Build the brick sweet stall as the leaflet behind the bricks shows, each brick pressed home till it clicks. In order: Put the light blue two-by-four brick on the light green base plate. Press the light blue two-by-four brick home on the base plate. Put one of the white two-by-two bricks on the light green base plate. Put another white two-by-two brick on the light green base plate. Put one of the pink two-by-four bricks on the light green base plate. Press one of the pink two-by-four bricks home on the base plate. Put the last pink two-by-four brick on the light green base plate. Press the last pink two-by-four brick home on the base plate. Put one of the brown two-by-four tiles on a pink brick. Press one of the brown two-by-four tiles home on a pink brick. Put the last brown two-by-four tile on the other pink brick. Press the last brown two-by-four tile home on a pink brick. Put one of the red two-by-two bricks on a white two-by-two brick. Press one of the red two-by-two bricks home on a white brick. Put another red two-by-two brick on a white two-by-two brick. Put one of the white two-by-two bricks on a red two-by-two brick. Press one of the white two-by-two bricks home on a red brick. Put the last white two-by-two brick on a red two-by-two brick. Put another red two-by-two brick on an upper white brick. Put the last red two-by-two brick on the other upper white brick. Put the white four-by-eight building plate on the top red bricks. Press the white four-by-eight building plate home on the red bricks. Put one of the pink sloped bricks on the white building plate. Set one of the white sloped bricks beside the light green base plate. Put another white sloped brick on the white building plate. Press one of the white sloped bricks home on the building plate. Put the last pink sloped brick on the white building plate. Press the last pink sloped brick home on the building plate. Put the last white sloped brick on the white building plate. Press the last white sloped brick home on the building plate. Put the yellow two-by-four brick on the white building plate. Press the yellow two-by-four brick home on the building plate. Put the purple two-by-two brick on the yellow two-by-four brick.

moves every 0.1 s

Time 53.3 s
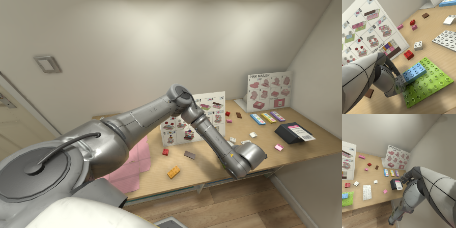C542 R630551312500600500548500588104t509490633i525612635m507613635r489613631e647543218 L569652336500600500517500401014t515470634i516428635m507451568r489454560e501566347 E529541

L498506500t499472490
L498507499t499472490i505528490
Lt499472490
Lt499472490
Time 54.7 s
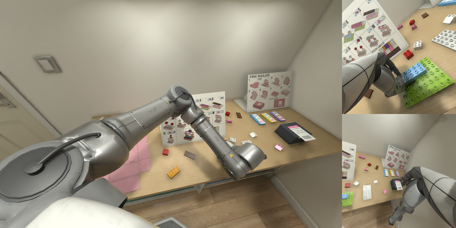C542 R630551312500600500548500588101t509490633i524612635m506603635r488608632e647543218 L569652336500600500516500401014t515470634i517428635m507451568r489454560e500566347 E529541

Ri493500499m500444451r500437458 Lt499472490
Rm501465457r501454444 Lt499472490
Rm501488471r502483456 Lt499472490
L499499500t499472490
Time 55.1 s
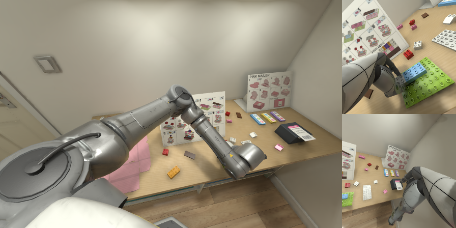C542 R630551312500600500548500588072t509490633i517608636m507548584r489543575e647543218 L569652336500600500516500401014t515470634i517428635m507451568r489454560e500566347 E529541

Rm500499494r501500493 Lt499472490
Lt499472490
Rr500500499 L498499498t499472490
L497499496t499479493i503521493
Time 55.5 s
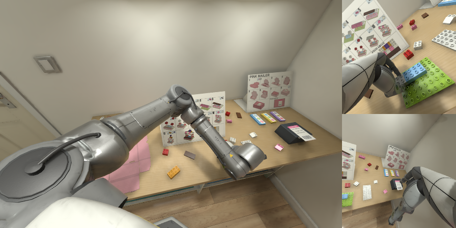C542 R630551312500600500548500588071t509490633i517608636m507547580r490543572e647543218 L569652336500600500516500401014t515470634i517428635m507451568r489454560e500566347 E529541

Lt499493498i501507498e502498499
Lt500501500i499500500
Li500499500
hold
Lt500500499i500499500
Lt500502500i500498500
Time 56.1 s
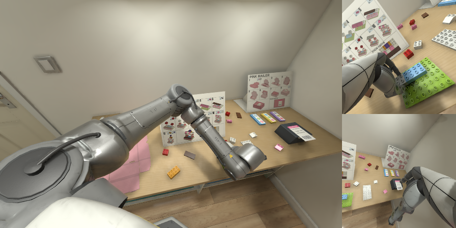C542 R630551312500600500548500588071t509490633i517608636m507547580r489543572e647543218 L569652335500600500516500401017t515472634i517426635m507451568r489454560e501566347 E529541

Lt500503500i500497500
R498500500t501504501i500501500 L498498500
R496506503t501507501i499498500 L498490499t500503500i500499500m500501504r500501504
R493513508t501510501i499494500 L498480500i499500500m500501506r500501506
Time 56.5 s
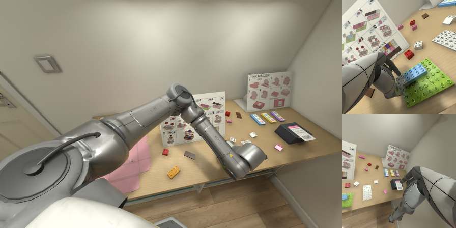C542 R629553313500600500548500588065t510495634i516606636m507547580r489543572e647544218 L569650335501600500516500401021t514475634i517423635m507452570r489454562e500565348 E529541

R489522513t502510500i500491500 L495469502m500500506r500501506
R487529517t501510500i500490500 L490461505m500500507r500501506e491475509
R484536521t501509500i500490500 L485454508m500501505r500501505e485468512
R483540523500499500500t502509500i500490500 L482449509m500501504r500501504e482464513
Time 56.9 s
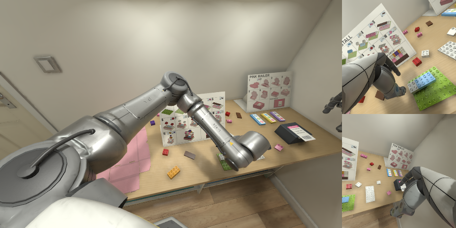C542 R624566321500600499548501588047t511507634i516594636m507547580r489543572e647551224 L564634338501600500516500401022t514476634i516423635m507453578r489456570e496555351 E529541

R482543525t502510500i500491500 L479446510m500500502e477462512
R482543525t501509500i500491500 L479445510m500500502
R482544525t500501500i500498500 L479446511500499501500m500500502
R482543525t500511499i501488498m500500498r500500498 L480445511e477453504
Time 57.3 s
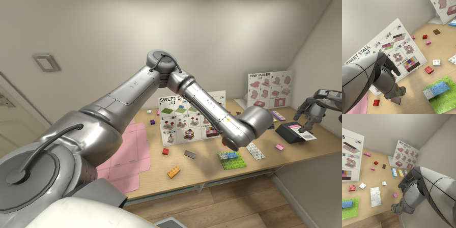C542 R619580330499600499548501588034t513516634i516585636m507547580r489543572e644561233 L557613341501600500517500401022t514476634i516423635m507453579r489456571e486538356 E529541

R482544525t500499500i500498500m500500501r500501500 L479446510e477446500
R482543524501499499500t500501500i500499500m500500501r499500500 L479445510e474451499
R482544524t500499500r500500501 L479448510e472461498
R482544526 L481449510e473456493
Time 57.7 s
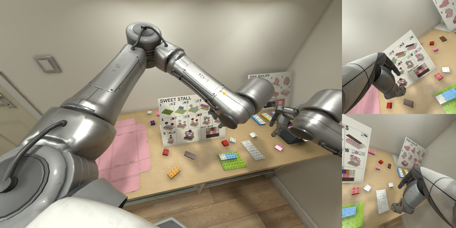C542 R611603342500600499547501588031t513518634i516583636m507547580r489543571e640574242 L549590346501600500517500401022t514476634i516423635m507453580r489456571e475520356 E529541

R482544526 L483456509e476460491
R483543525501499500500 L485462507e479471493
R483543525 L488470505
R483544525 L491477504
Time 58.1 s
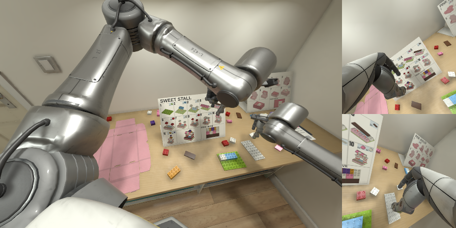C542 R604621353500600499546501589030t513519634i516583636m507547580r489543571e633584250 L543576349501600500517500401022t514476634i516423635m507453580r489456571e466507353 E529541

R484543524 L495488502
R485539522
R487534519
R489528516
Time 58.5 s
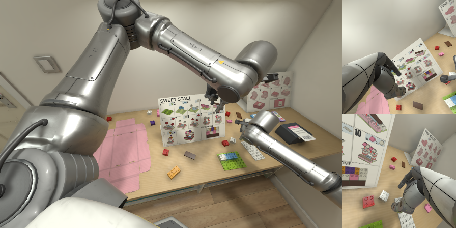C542 R598637362500600499546501589030t513519634i516583636m507547580r489543571e624594257 L543574350500600500517500401022t514476634i516423635m507453580r489456571e464505352 E529541

R491522512e488508511
R493515509e491505509 L499499499
R497508505
hold
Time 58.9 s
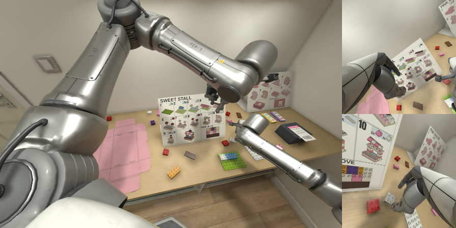C542 R596643365500600500546500589030t513519634i516583636m507547580r489543571e620596260 L543574350500600500517500401022t514476634i516423635m507453580r489456571e464505352 E529541

hold
hold
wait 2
R499498499 L500499498
hold
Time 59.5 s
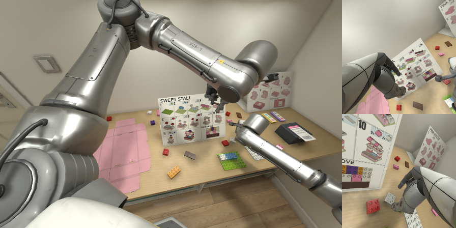C542 R596643365500600500546500589030t513519634i516583636m507547580r489543571e621596260 L543574350500600500517500401022t514476634i516423635m507453580r489456571e464505352 E529541

R499498499
R499498499
hold
R499500499500499500500
R499505499
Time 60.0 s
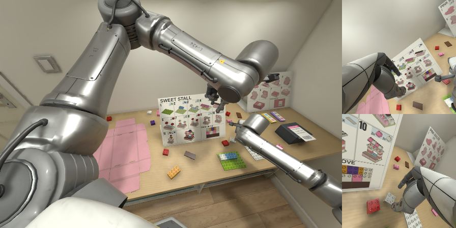C542 R596643365500600500545500589030t513519634i516583636m507547580r489543571e621596260 L543574349500600500517500401022t514476634i516423635m507453580r489456571e464505352 E529541

R499511499
R499517499
R499520499
R499518499
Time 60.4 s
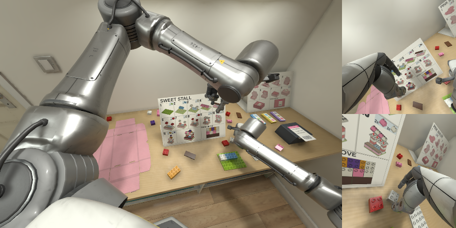C542 R596650365500600500545501589030t513519634i516583636m507547580r489543571e619599260 L543574349500600500517500401022t514476634i516423635m507453580r489456571e464505352 E529541

R500513499
R500508499
R499505499
hold
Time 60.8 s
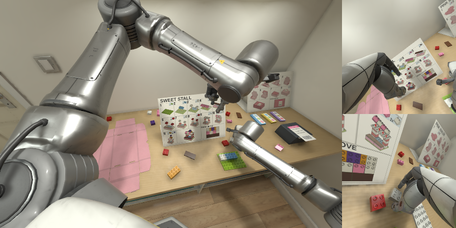C542 R596654365500600500545500589030t513519634i516583636m507547580r489543571e618602259 L543574349500600500517500401022t514476634i516423635m507453580r489456571e464505352 E529541

hold
Rt500502500i500498500
Rt501505500i500494500
hold
Rt501504500i500494500
Rt501503500i500494500
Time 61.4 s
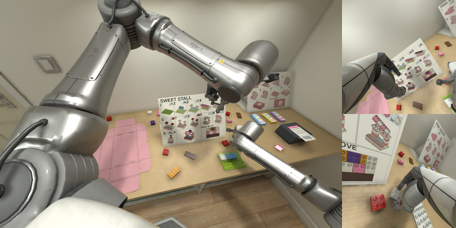C542 R596654365500600500545500589023t514523634i517577636m507547580r489543571e618602259 L543574349500600500517500401022t514476634i516423635m507453580r489456571e464505352 E529541

Rt501503500i500494500
Rt501503500i500494499
Rt501503500i500494499
Rt501504500i500494500
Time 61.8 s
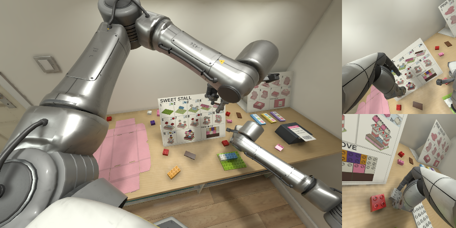C542 R596654365500600500545500589017t514526634i517571635m507547580r489543571e618602259 L543574349500600500517500401022t514476634i516423635m507453580r489456571e464505352 E529541

Rt501510498i501490498m500500499r500500499
Rt502521494i503480493m500500496r500500497
Rt503530490i505472488
Rt503529490m500500496r500500497
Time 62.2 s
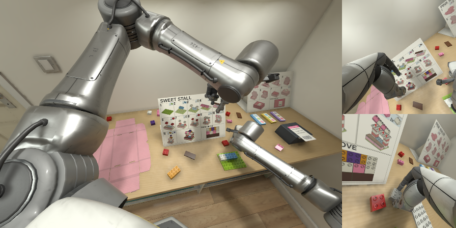C542 R596654365500600500545500589014t515528634i518569635m507547577r489543569e618602259 L543574349500600500517500401022t514476634i516423635m507453580r489456571e464505352 E529541

Rt503530490i503471488m500500497r500500497
Rt503529490m500500497r500500497
Rt503529490m500500497r500500497
Rt504529490m500500497r500500497
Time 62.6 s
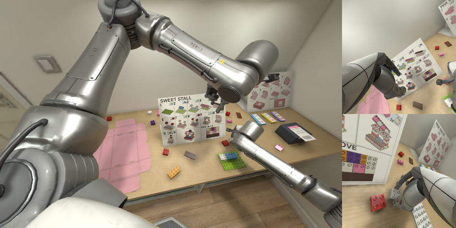C542 R596653365500600500545500589013t515529634i527568636m507547574r489544566e618602259 L543574349500600500517500401022t514476634i516423635m507453580r489456571e464505352 E529541

R499498499
R499493498500499500500t505529490i495471487m500500497r500501497
R499488495500497500500
R498487489500492500500t506529490m500501497r500501498
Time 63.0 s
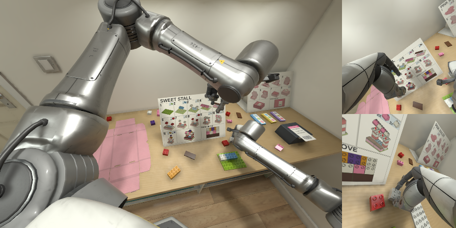C542 R596651364500600500544500590014t515528634i521569636m507547570r489544562e619601258 L543574349500600500517500401022t514476634i516423635m507453580r489456571e464505352 E529541

R498489483500487500500t507529490i500471488r500501498 L499499499
R497491478500483500500t507530490i501472488m500501498e520488480
R497491475500482500500t507530490r499502499e522486478
R497491473500481500500t508529490i496470487
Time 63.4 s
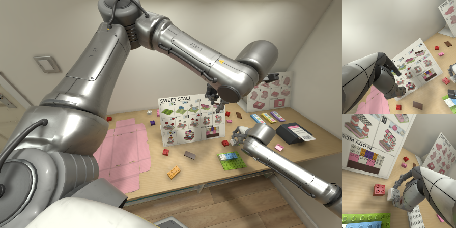C542 R595648357501600500524500597011t515530634i535566635m507548568r489546560e627596251 L543574350500600500517500401022t514476634i516423635m507453580r489456571e464505352 E529541

R497490473500480500500t509529489i488470485
R496490474499480501500t510529490
R496491476499481501500t510529489i499470487
R497492479499484501500t511530489i504473489
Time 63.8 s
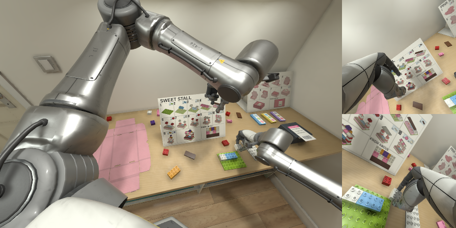C542 R594644346500600500496500600014t515528634i517569635m507548567r488547560e634590241 L543574350500600500517500401022t514476634i516423635m507453580r489456571e464505352 E529541

R497493482500486500500t511530489
R498499488500491500500t511530490i503472489
R498505493500495500500t511530489i504472489
R499506497t511530489
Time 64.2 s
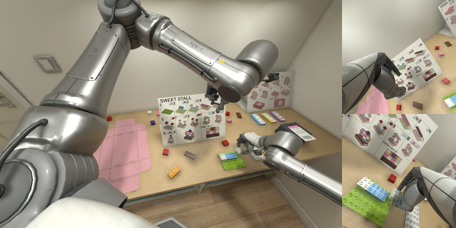C542 R593644341501600500482500598014t515529634i516570635m507548567r488547560e637587237 L543574350500600500517500401022t514476634i516423635m507453580r489456571e464505352 E529541

R499502499t511529489
R499499500499500501500t510529490
Rt510529490
R499499499500500500500t510529490
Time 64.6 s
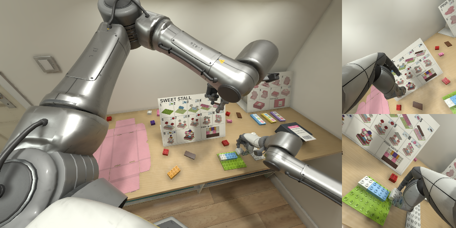C542 R593644341500600500481500598014t515529634i516570635m507548567r488547560e637587237 L543574350500600500517500401022t514476634i516423635m507453580r489456571e464505352 E529541

Rt510529490
Rt510529490
Rt510529490
R500502497500502500500t510529490
R501505495500504500500t510529490
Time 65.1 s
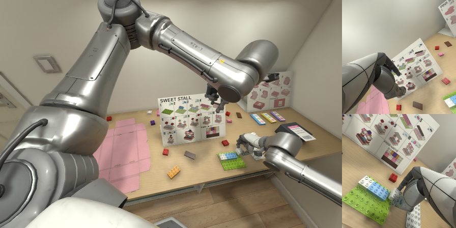C542 R593645340500600500482500598014t515529634i516570635m507548567r488547560e637587236 L543574350500600500517500401022t514476634i516423635m507453580r489456571e464505352 E529541

R501509495t510529490
R499512498t510529490
R497511499t510529490
R495508499500500499500t510529490
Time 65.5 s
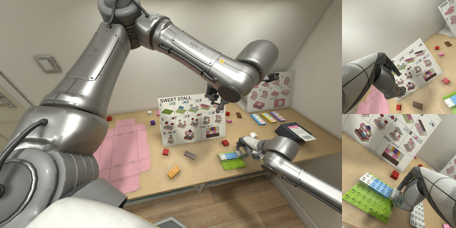C542 R593649339500600500485500599014t515529634i517570635m507548567r488547560e636591235 L543574350500600500517500401022t514476634i516423635m507453580r489456571e464505352 E529541

R495505499t510529490
R496504499t510529490
R499501498t510529490
R499500497t510529490
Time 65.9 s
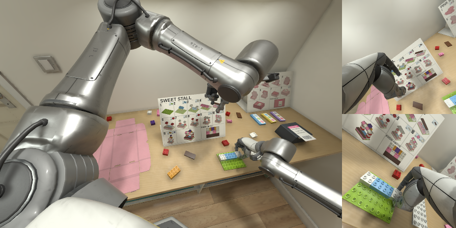C542 R592651339500600500485500599014t515529634i517570635m507548567r488547560e635592235 L543574350500600500517500401022t514476634i516423635m507453580r489456571e464505352 E529541

R499500497t510529490
R500500497t510529490
R500500496t509529490
R500500496t509529490
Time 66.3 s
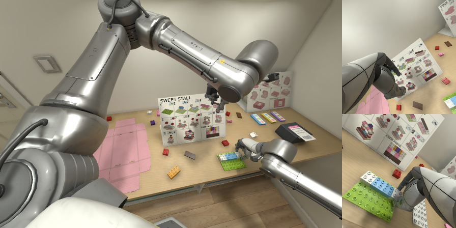C542 R593651338500600500485500599014t515529634i517570635m507548567r488547560e636592234 L543574350500600500517500401022t514476634i516423635m507453580r489456571e464505352 E529541

R499502498t509529490
R499504499t509529490
R499506499t509529490
R499508499t509529490
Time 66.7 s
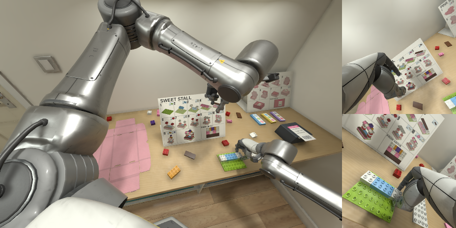C542 R593652338501600500485500599014t515529634i517570635m507548567r488547560e636593234 L543574350500600500517500401022t514476634i516423635m507453580r489456571e464505353 E529541

R499508499t509529490
Rt509529490
R499502499t509529490
R499499500t509529490
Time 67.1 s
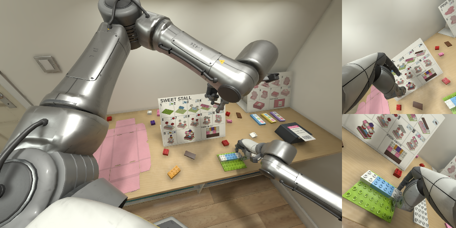C542 R593652338501600500485500599014t515529634i517570635m507548567r488547560e636593234 L543574350500600500517500401022t514476634i516423635m507453580r489456571e465505353 E529541

R499499500t509529490
Rt509529490
R499499499t509529490
Rt509529490
Rt507522494i503478493
Rt503508498i501492498
Rt500499500i500501500
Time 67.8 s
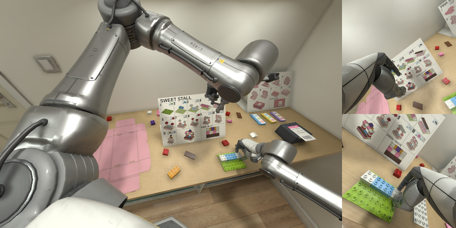C542 R593652338500600500485500599015t515528634i516570636m507548567r488547560e635593234 L543574350500600500517500401022t514476634i516423635m507453580r489456571e464505352 E529541

hold
Ri500501500
Rt500500499
Rt499498500i500502500
Rt499495500i500506500m500499504r500499503
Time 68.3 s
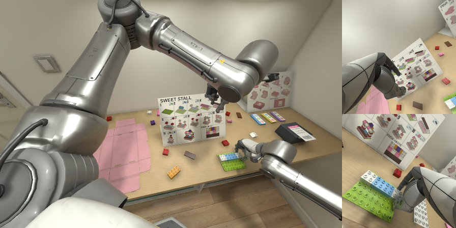C542 R593652338500600500485500599019t514525634i516573636m507548568r488547560e635593234 L543574350500600500517500401022t514476634i516423635m507453580r489456571e464505352 E529541

Rt499496500m500499506r501497506
Rt500499500i500503499m500500508r501497507
R499497500m500500507r501498507 L498499500500501500500t500502500i500497500
R499490500i500499500m500500506r500500505e503491503 L495495505500503500500t499505500i500494500
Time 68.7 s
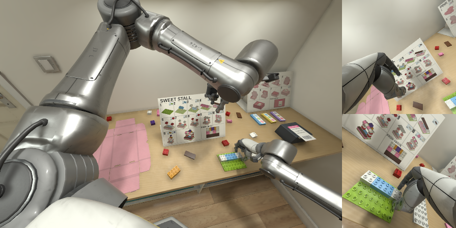C542 R592651338500600500485500599023t514523634i516578635m507547576r490543569e635593234 L543573350500600500516500401023t514477634i516422635m507453580r489456571e464505352 E529541

R501482498m500500502 L491492512500505501500
R508476492m500500502r500500502 L485492522500509501500
R516476485m500500502 L480494530500513502500
R528477477 L474496538500516502500
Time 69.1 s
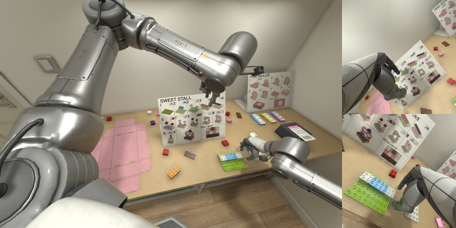C542 R596644335501600500485500599022t514524634i516577636m507547579r489544571e639586231 L538571358498600500504500400029t513481634i516417635m507453580r489456571e454506354 E529541

R537479470 L471497542500518502500e450511503
R541481466 L467499542501519503500e447511500
R542481465 L464499541501519503500e447513498
R542480466 L461501541501519502500e447514495
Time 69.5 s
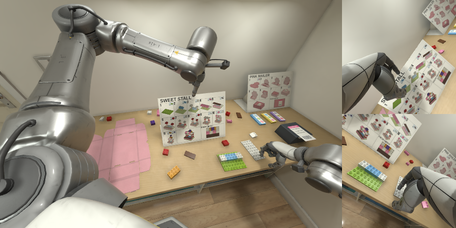C542 R615635320501600500485500599022t514524634i516577636m507547580r490543571e645573214 L523571378493600501475500403029t513481634i516417635m507453580r489456571e432511354 E529541

R542480466 L459502541501519502500
R540481467 L457503539501519502500
R538482469 L457503538501519502500
R534484472 L458503536502519502500
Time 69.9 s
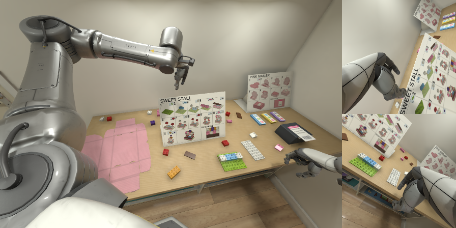C542 R631628307500600500485500599022t514524634i516577636m507547580r490543571e647558199 L506572394491599505449499414029t513481634i516417635m507453580r489456571e412516350 E529541

R529486476 L460504535502519502500e469507486
R522489481 L464503534502519501500e474505487
R516492486 L467503532502519501500e481505490
R509496493 L469503530502519501500e486505493
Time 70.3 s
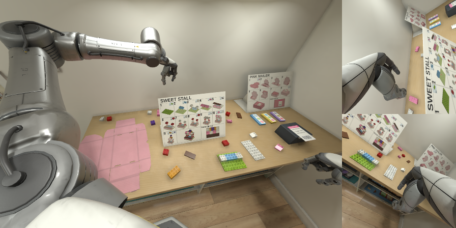C542 R640623300500600500485500599022t514524634i516577636m507547580r490543571e646549191 L492574409491599509428500431029t513481634i516417635m507453580r489456571e400518344 E529541

L472503527502519501500e492504496
R500499499 L475502525502519501500
L478503524502519501500
L480504523502520501500
